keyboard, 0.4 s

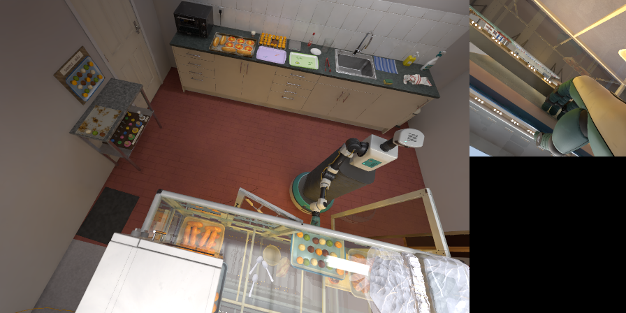R 709 1449 92, -16 -68 -72, -17 73 -66, 32, tips 15 22 124, 21 69 125, 4 70 125, -13 66 121, -28 65 109. Base. Camera 1612, 5 89 44, 100 -6 0

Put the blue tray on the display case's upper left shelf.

> a1 f12 s4 x15
